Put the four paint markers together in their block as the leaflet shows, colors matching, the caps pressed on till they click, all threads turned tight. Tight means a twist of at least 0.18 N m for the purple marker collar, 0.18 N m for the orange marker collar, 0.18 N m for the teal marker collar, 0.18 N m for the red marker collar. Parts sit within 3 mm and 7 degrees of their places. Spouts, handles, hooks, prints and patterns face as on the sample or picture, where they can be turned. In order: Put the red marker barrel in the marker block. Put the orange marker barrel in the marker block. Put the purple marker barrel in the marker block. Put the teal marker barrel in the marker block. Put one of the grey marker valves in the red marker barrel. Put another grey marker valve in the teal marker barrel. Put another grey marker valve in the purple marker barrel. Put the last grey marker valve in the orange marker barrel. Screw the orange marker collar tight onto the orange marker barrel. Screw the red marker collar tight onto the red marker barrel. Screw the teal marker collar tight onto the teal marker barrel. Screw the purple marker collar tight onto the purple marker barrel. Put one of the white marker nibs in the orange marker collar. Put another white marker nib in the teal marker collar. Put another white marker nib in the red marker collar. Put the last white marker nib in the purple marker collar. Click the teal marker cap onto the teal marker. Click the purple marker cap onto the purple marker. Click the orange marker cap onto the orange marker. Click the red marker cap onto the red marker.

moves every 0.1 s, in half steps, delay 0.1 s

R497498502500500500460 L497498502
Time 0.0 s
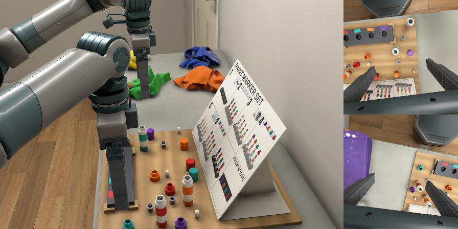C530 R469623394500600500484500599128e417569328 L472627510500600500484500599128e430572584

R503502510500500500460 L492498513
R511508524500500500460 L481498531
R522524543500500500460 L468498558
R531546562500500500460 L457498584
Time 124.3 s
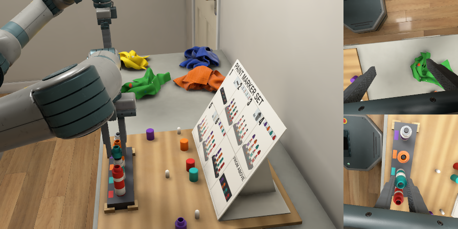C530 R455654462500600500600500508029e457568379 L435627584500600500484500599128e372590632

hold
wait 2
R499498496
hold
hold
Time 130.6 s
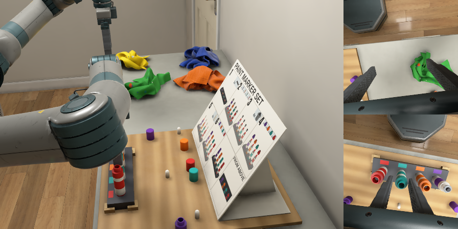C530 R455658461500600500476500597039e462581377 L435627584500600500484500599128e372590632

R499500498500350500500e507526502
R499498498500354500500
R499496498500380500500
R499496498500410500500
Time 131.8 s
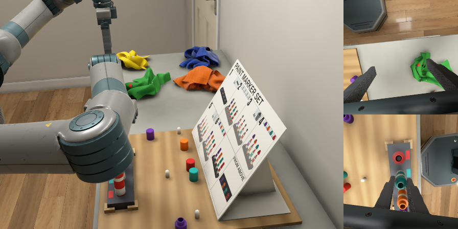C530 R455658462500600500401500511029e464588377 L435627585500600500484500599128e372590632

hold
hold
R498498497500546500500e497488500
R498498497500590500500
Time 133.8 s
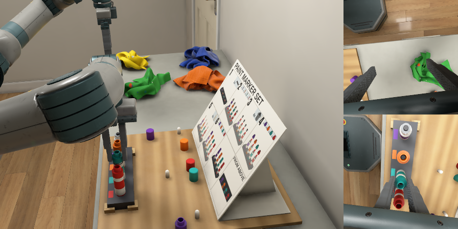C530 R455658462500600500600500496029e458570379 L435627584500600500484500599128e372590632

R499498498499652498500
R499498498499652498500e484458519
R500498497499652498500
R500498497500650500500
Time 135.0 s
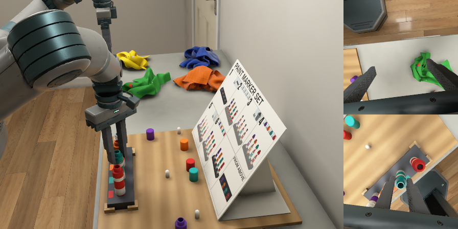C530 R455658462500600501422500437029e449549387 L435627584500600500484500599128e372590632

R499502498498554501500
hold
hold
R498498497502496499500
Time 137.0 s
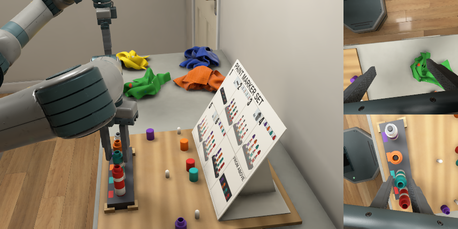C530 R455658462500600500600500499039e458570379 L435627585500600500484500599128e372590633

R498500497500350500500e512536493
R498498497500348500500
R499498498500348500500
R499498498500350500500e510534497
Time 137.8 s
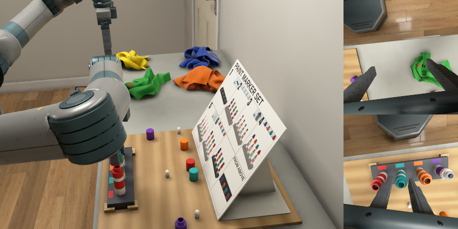C530 R455658462500600500495500600039e462580377 L435627584500600500484500599128e372590632

R498498497500350500500
R499498498500350500500e508528501
R499500498500350500500
R499498498499354498500e507524502
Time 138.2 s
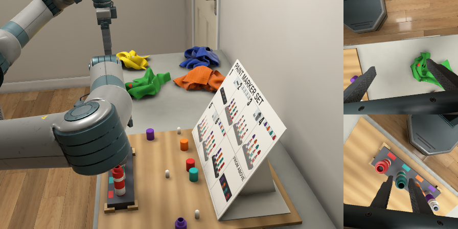C530 R455658461500600500432500573039e463584377 L435627584500600500484500599128e372590632

R499500498499378498500
R499498498500410500500
R498498497500446500500
hold
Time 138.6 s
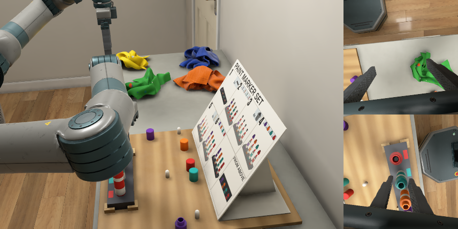C530 R455658462500600500402500518039e463587377 L435627584500600500484500599128e372590632

hold
R497500500500496500461
hold
hold
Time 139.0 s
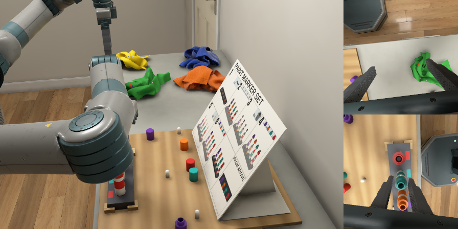C530 R455658461500600500401500510028e464588377 L435627584500600500484500599128e372590632

hold
hold
hold
R499500498502546499500e498490497
R499500498502592499500
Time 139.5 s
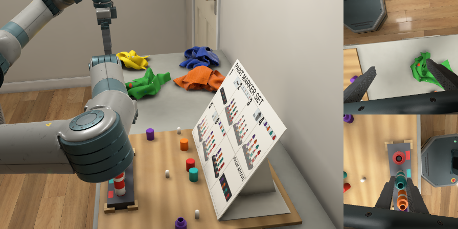C530 R455658462500600499401500511028e464588378 L435627584500600500484500599128e372590632

R499498498502628499500
R499498498502642499500e493474498
R499498498502648499500
R499498498502650499500e492470499
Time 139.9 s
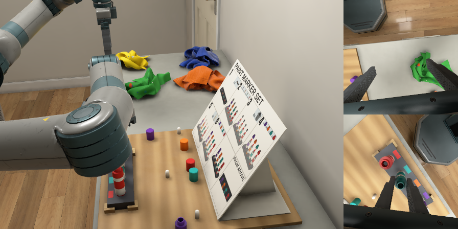C530 R455659462500600500427500568029e463585378 L434627584500600500484500599128e372590632

R500498497502650499500
R500498497502650499500e491470502
R500498497500652500500
R500498497500652500500
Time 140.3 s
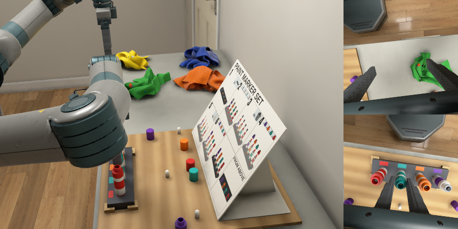C530 R455659462500600500499500600029e462581378 L434627585500600500484500599128e372590632

R500498497500652500500e490468507
R500498497499650498500
R500498497499650498500
R499498498499650498500e490464510
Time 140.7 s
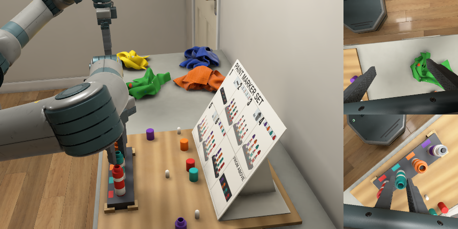C530 R455659462499600500572501569029e460576378 L435627584500600500484500599128e372590632

R498498497500650497500
R498498497500650497500
R498498497500650497500e487462509
R500498497500652500500
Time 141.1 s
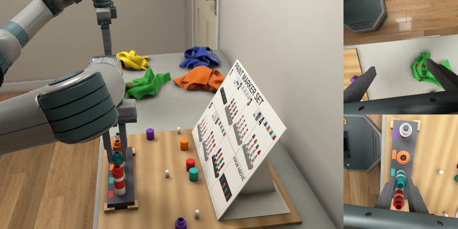C530 R455659462500600500599500486028e458569379 L435627584500600500484500599128e372590632

R500496497500652500500e485458513
R500496497500652500500
R500496497499650498500
R499498498499650498500e481456519
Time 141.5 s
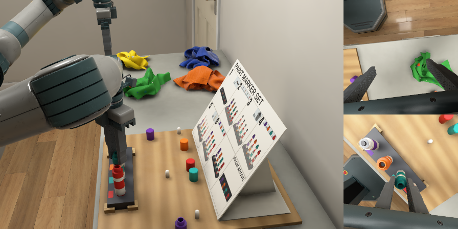C530 R455659462499600501558501418028e456563381 L435627585500600500484500599128e372590632

R499498498499650498500
R499498496499650498500
R499498496499650498500e477450527
R499498496499652498500
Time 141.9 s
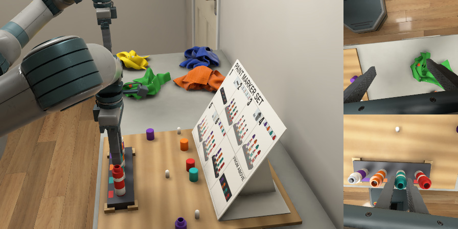C530 R455659462499600501491501400028e453558383 L435627585500600500484500599128e372590632

R499498496499652498500
R498498497497646500500
R498500497498620501500
R499500498498590501511e486468528
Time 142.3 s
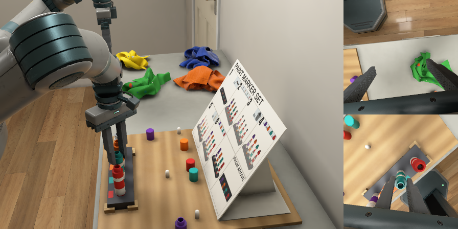C530 R455659462500600500418500443028e449549388 L435627585500600500484500599128e372590632

R498502497500554500500
hold
R498500497
R499498498500496500500
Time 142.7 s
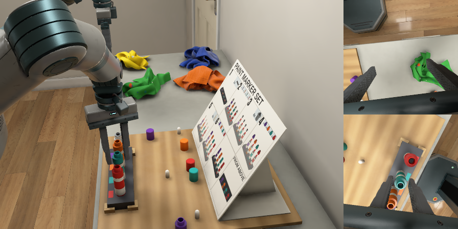C530 R455659462500600500407500464040e447546390 L435627584500600500484500599128e372590632

R499498498500456500500
R499498498500412500500
R499500498500376500500
R499500498500358500500
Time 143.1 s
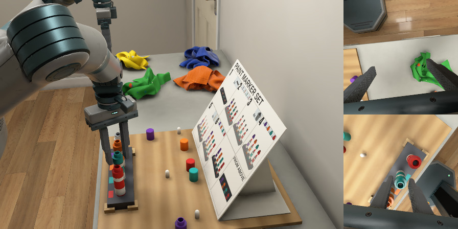C530 R455659462500600500419500441040e448548388 L434627585500600500484500599128e372590632

R499498498500352500500e525550477
R499498498500350500500
R499498498500350500500
R498498497500350500500e521546482
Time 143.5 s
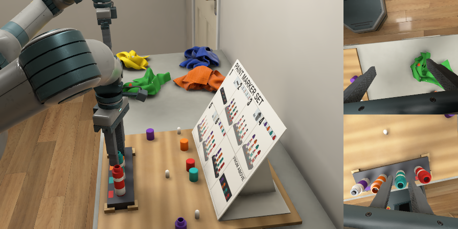C530 R455659462500600500485500401040e453556385 L435627584500600500484500599128e372590632

R500500497502350499500
R499500496502350499500
R499500498502350499500e518542487
R499498498500350500500
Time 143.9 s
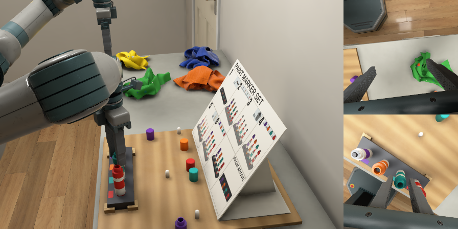C530 R455659461500600500569500427040e456565381 L435627584500600500484500599128e372590632

R497498500500350500500
R499498498500350500500e514538492
R498500497500350500500
R498500497500350500500
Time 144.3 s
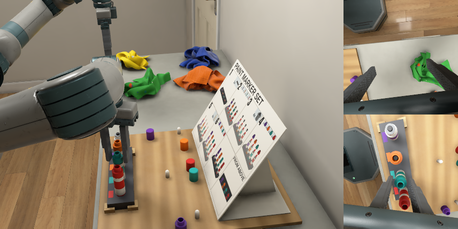C530 R455659462500600500600500499040e459570379 L435627585500600500484500599128e371590633

R498500497500350500500e512536496
R499498498500348500500
R499498498500348500500
R499498498500350500500e510532497
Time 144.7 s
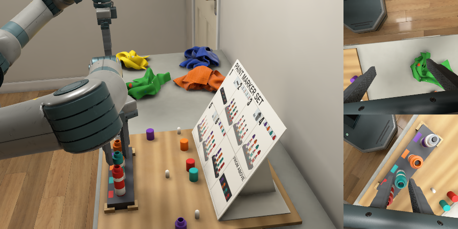C530 R455659462500600500569500572040e460576378 L435627584500600500484500599128e372590632

R499498498500350500500
R499498498500350500500e509528498
R498500497500350500500
R498500497500350500500e508528497
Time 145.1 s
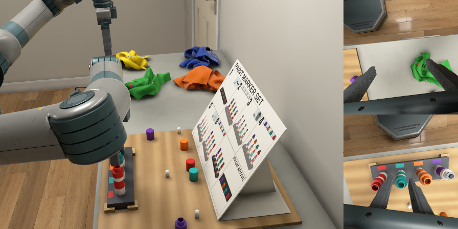C530 R455659462500600500495500600040e462580378 L435627584500600500484500599128e372590632

R498500497500350500500
R499498498500350500500
R499498498500350500500e507526500
R499498498500354500500
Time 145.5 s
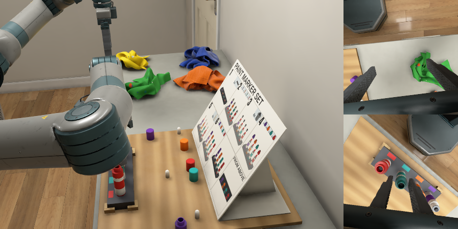C530 R455659462500600500425500566040e463585377 L435627584500600500484500599128e372590632

R499500498500378500500
R499500498502410499500
R499498498502446499500
hold
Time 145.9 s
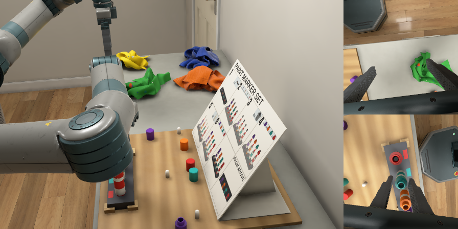C530 R455659462500600500401500515040e464588377 L435627584500600500484500599128e372590632

hold
R499498498499496498461
hold
R499500498500500500500
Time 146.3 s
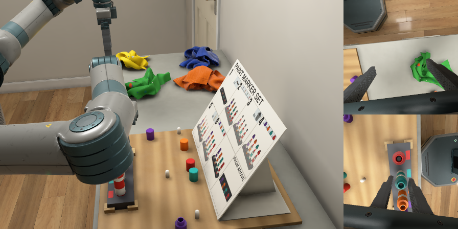C530 R455659462500600500401500510028e464588377 L435627584500600500484500599128e372590632

hold
hold
hold
R496498498500546500500e498490501
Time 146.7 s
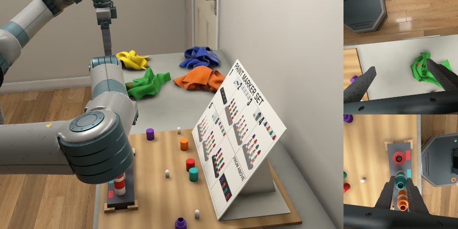C530 R455659462500600500401500511028e464588377 L435627584500600500484500599128e372590632

R496498498500590500500
R498498497500628500500e494474502
R499498498500644500500
R499498498500650500500
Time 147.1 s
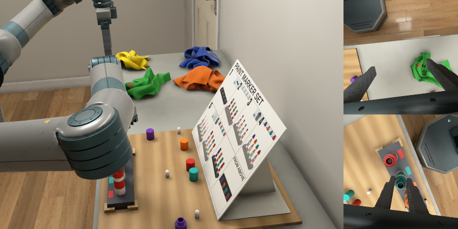C530 R455659461500600500415500553028e463586377 L435627584500600500484500599128e372590632

R499498498500652500500e494474502
R499498498502652499500
R499498498502652499500e491468502
R499498498502652499500
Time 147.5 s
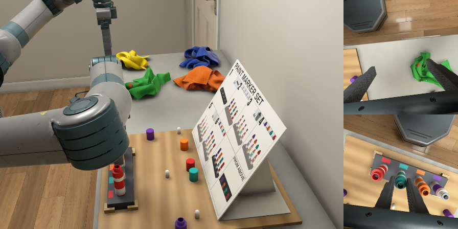C530 R455659462500600500480500598028e462582378 L435627584500600500484500599128e372590632

R500498497502652499500e490468503
R500498497502652499500
R500498497500652497500
R500498497499652498500e490466507
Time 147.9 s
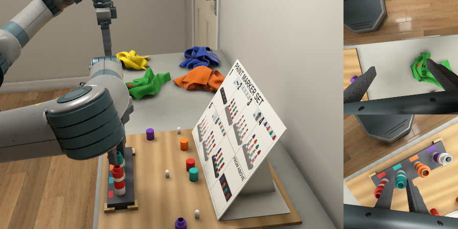C530 R455659462499600500558500582029e461577378 L434627585500600500484500599128e372590632

R500498497499652498500
R500498497499652498500
R500498497500652497500e487462509
R500498497500652497500
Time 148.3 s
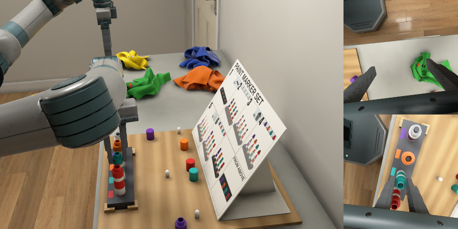C530 R455659462499600500599501514028e459572379 L434627585500600500484500599128e372590632

R500496497500652497500
R500496497499650498500e485458513
R500496497499650498500
R500496497499652498500
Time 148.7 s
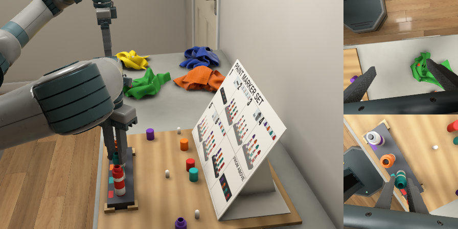C530 R455659462499600501571501430028e457565380 L435627584500600500484500599128e372590632

R499498496499652498500e483454520
R499498496499652498500
R499498496497652500500
R498498497497652500500e479452528
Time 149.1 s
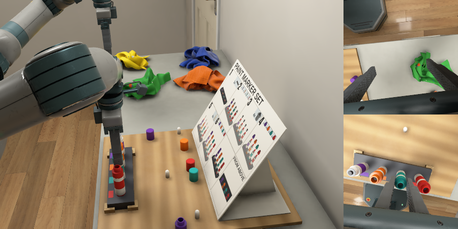C530 R455659462500600501498501400028e454558383 L434627584500600500484500599128e372590632

R498498497497648500500
R498500497497622500500
R498500497499592498500
R498500497500556500500
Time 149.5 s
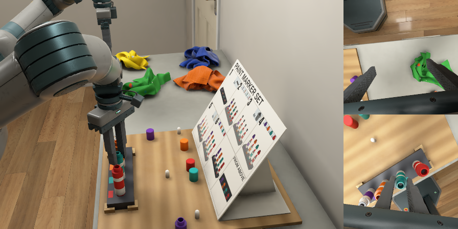C530 R455659462500600500439500421029e451553386 L435627584500600500484500599128e372590632

hold
hold
R500500497500506500500
hold
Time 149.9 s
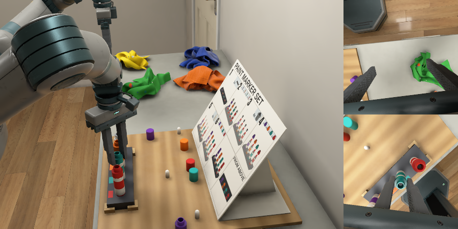C530 R455659462500600500426500432029e450551387 L435627584500600500484500599128e372590632

hold
R499500498500536500500
R499500498500566500500e489476518
R499500498500566500500
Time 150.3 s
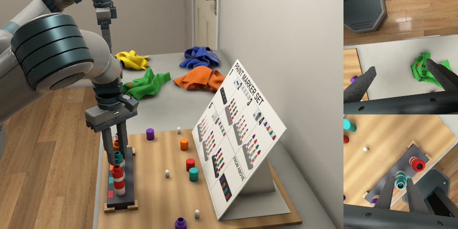C530 R455659461500600500418500443030e449550388 L435627584500600500484500599128e372590632

R499500498500544500500
hold
hold
hold
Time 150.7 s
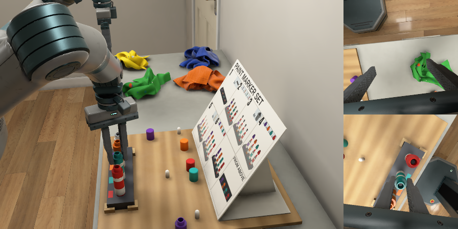C530 R455659461500600500409500458029e448548389 L434627584500600500484500599128e372590632

hold
R499500498502504499516
hold
hold
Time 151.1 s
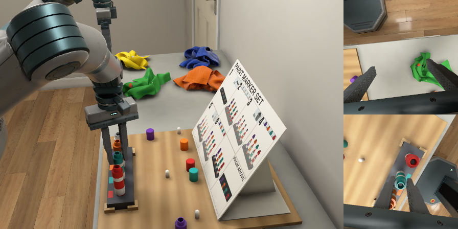C530 R455660462500600500409500459044e448547389 L435627584500600500484500599128e372590632

hold
R498494497500498500500
R498476497500484500500
R501454494500468500500
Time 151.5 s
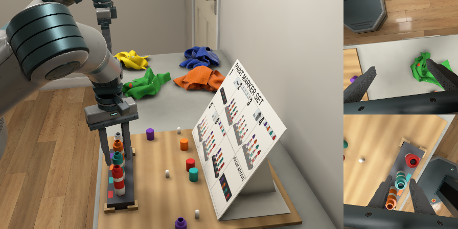C530 R455659461500600500409500459045e448547389 L435627584500600500484500599128e372590632

R517438480500456500500
R539436459500450500500
R565458433500448500500
R583488414500446500500
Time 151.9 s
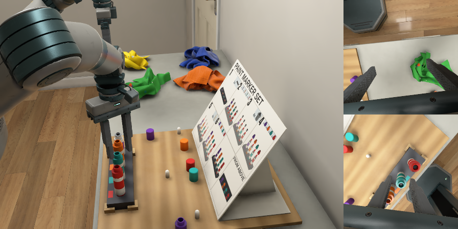C530 R458651458500600500420500440045e446547383 L434627585500600500484500599128e372590632

R593518404500446500500
R597536399500446500500e509572421
R597548399499448498500
R595554400499448498500
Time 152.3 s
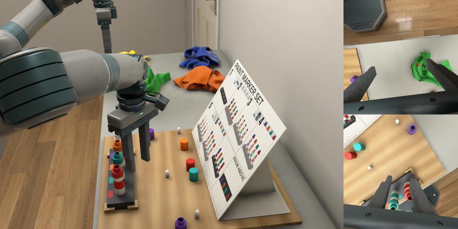C530 R475654442499600501444500417045e447559366 L435627584500600500484500599128e372590632

R594560401499448498500
R592562405499446498500
R583562414499446498500
R573560424499446498500
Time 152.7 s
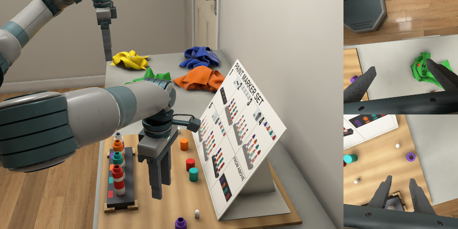C530 R488662429499600500466500406045e448568359 L435627584500600500484500599128e371590633

R555552443499446498500e509548481
R538544460500450497500e508534491
R521530477500464497500e505520496
R509516488500478497500e504512499
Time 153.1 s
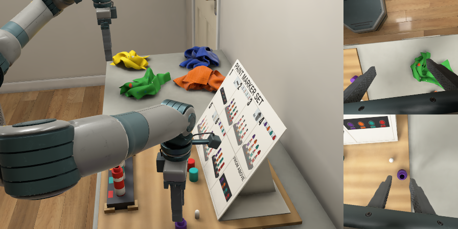C530 R497671420499600500496500400045e449577354 L435627584500600500484500599128e371590633

hold
hold
hold
hold
hold
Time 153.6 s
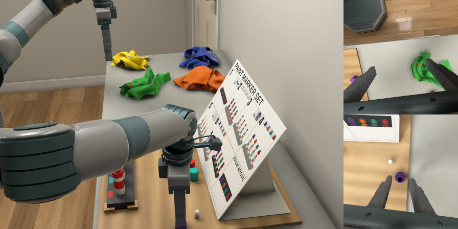C530 R497672420500600500500500400045e449578354 L435627584500600500484500599128e371590633

hold
R497498500
R498498501
hold
R498498501
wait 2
R497514500e507522500
R497530500e511542494
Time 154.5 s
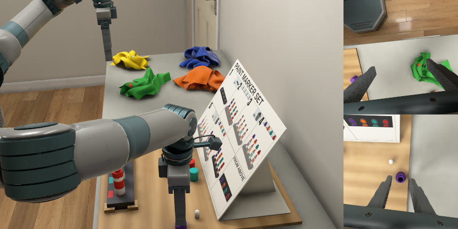C530 R497672420500600500500500400045e449578354 L435627584500600500484500599128e371590633

R498546497
R499550498
R499540498
R497526500
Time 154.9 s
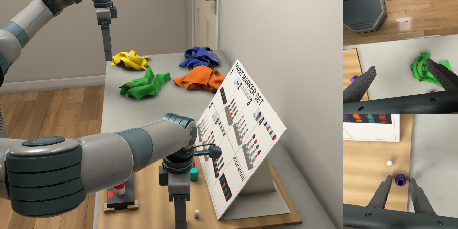C530 R497679420500600500500500400045e450584353 L435627584500600500484500599128e371590633

R497512500
hold
hold
R499500498500500500460
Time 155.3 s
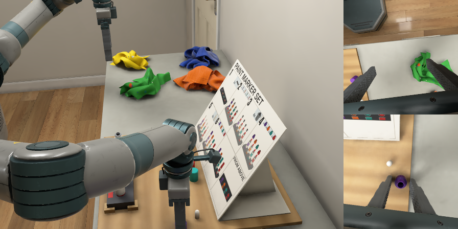C530 R497681420500600500500500400045e451586354 L435627584500600500484500599128e371590633

R499498498500500500460
R499498498500500500466
hold
R497496500500498500500
R497482502500486500500
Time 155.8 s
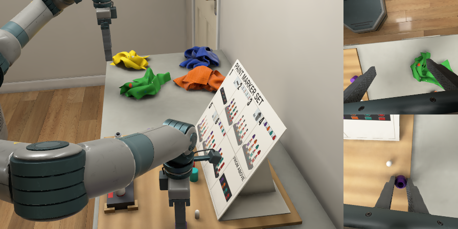C530 R497681420500600500500500400028e451586354 L435627584500600500484500599128e371590633

R493464508500470500500
R482448526500458500500
R469440545500452500500
R456440565500450500500
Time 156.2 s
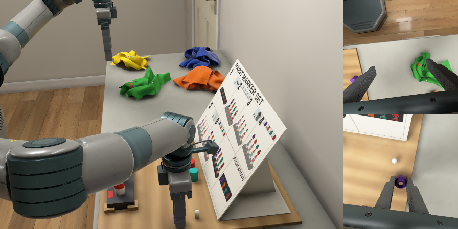C530 R496676422500600500515500401028e451584354 L435627584500600500484500599128e371590633

R446440579500450500500e515462544
R441446588500450500500
R439448592500452500500
R439452592500452500500
